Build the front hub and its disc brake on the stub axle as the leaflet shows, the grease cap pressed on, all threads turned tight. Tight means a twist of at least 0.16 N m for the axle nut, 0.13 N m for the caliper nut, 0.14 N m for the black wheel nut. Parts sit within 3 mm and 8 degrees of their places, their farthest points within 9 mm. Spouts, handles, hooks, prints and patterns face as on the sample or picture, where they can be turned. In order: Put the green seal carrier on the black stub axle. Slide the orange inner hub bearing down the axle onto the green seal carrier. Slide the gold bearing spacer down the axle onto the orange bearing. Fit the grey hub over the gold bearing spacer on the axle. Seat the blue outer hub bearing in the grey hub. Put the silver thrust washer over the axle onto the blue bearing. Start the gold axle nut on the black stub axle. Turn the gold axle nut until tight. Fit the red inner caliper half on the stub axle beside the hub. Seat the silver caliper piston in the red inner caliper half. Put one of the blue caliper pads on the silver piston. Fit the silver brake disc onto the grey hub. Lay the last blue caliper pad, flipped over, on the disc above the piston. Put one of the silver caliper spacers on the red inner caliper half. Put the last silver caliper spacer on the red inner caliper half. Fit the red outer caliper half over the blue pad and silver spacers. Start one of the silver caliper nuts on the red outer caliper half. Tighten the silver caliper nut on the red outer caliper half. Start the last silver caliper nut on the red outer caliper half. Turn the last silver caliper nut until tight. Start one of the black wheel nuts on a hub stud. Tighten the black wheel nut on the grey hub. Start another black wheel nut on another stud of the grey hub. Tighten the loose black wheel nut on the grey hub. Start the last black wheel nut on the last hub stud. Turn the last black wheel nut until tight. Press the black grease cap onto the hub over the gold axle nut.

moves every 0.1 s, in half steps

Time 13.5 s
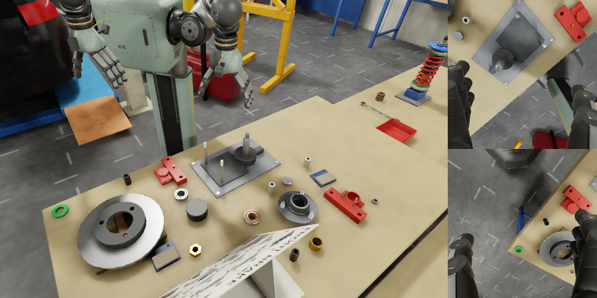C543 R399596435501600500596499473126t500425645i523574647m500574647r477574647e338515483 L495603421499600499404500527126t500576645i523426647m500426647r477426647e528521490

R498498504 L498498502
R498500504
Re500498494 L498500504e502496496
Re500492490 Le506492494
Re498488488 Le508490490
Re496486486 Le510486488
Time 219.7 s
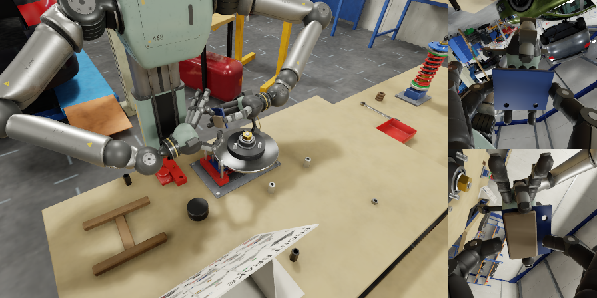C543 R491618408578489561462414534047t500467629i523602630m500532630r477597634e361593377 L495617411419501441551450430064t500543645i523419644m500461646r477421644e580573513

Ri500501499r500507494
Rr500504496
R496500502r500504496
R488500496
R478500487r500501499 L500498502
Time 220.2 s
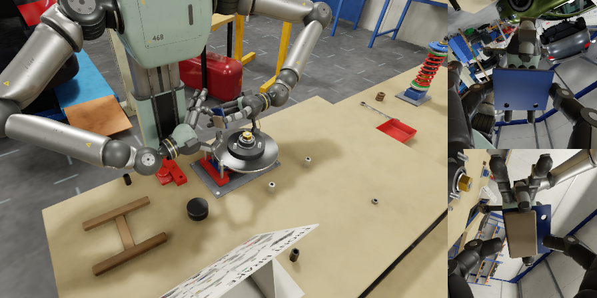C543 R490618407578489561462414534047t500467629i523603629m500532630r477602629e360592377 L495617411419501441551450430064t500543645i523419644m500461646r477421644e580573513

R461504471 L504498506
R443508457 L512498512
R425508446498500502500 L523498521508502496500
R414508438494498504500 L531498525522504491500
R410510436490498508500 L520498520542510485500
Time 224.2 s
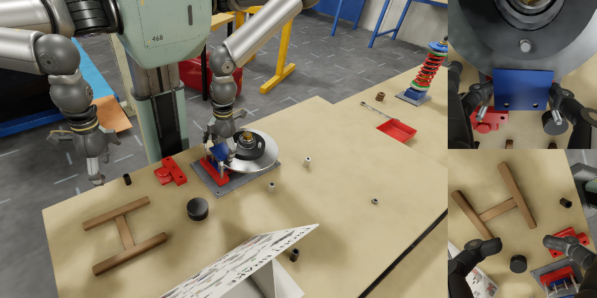C543 R417630368500600500484500599047t500467629i523603629m500532630r477602629e347545376 L494652413499600500558500419064t500543645i523419644m500461646r477421644e546536444

L496508504
L498514504
L500518504
R502498504 L500516502
L500514502
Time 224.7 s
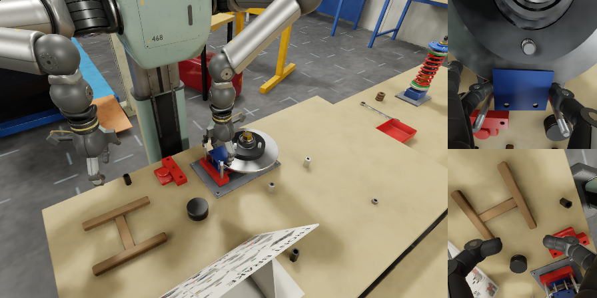C543 R417630368500600500484500599047t500467629i523603629m500532630r477602629e347545376 L494657414499600500558500419064t500543645i523419644m500461646r477421644e545540443

L500512504500498502500
L500506504
L500506504500500500500
hold
hold
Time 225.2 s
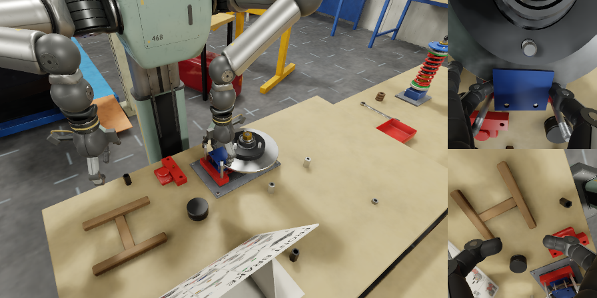C543 R417630368500600500484500599047t500467629i523603629m500532630r477602629e347545376 L494658414499600500558501419063t500543645i523419644m500462646r477421644e545541443

L500502502t500491499i500501500m500512499
L500500504t500499500i500501500m500501500
L500498504t500501500i500499500m500499500
Li500499500
Lt500501500
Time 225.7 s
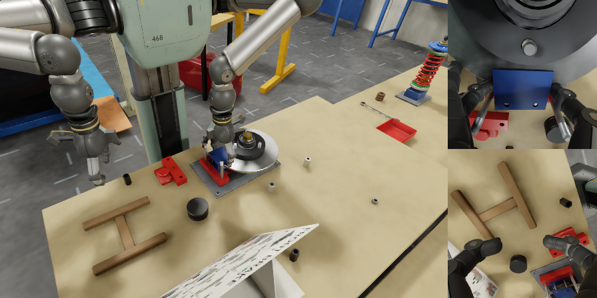C543 R417630368500600500484500599047t500467629i523603629m500532630r477602629e347545376 L494658414499600500558501419068t500545645i523419644m500459646r477421644e545540443

Lt500501500m500499500
L500488502t500504500m500496500
L502474502t500508500i500490494m500491500r500489494
L508450500500496500500i500484490m500491500r500483490
L514432496500488500500t500503500i500484489m500495500r500484490e508452520
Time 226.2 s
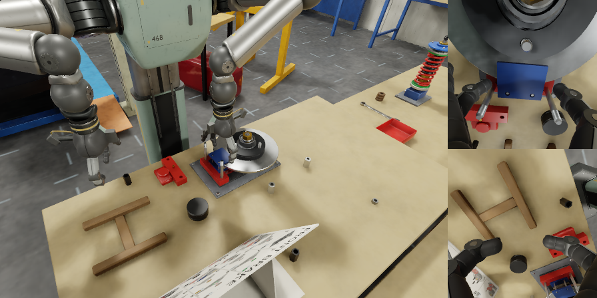C543 R417630368500600500484500599047t500467629i523603629m500532630r477602629e347545376 L495650413499600500560501420083t500551645i523407637m500451646r477409638e546537445

L532426485500474500500t500499500m500499500r500487491
L553434475500458498500t500506500i500493494m500502500r500490493
L571460464500442500500t500502500m500506500
L583488456500432500500t500498499m500509500
L589512454500428498500t500493499i500497497m500511500
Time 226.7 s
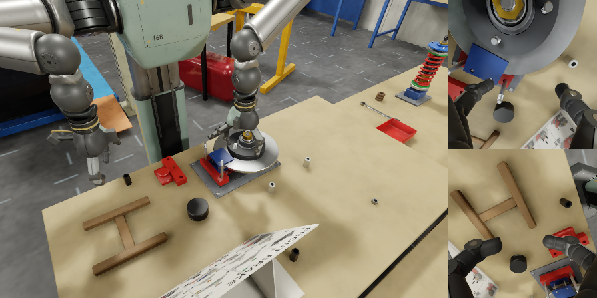C543 R417630368500600500484500599047t500467629i523603629m500532630r477602629e347545376 L512639404499600500591501458078t500552645i523399630m500457646r477399630e553530453

R500498502 L589526454500428498500t500490500m500511500e514530504
L585540456500430498500t500489500m500512500
L581546456498432498500t500490500m500512500
L569552464498444498500t500492500m500505500
L553552475498458500500t500492500m500505500
